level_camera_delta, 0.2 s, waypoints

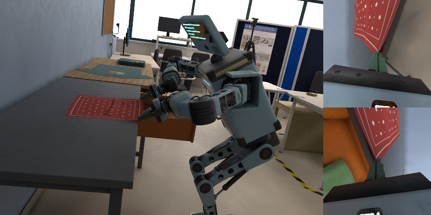R -72 425 1655, -85 52 -4, -52 -86 -2, 2. L -51 427 1264, -85 53 -2, 53 85 3, 2. Base. Camera 618, 4 27 96, 99 -13 0

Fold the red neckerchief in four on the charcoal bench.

R499479500500500500499 L499479500500500498499 B500500500
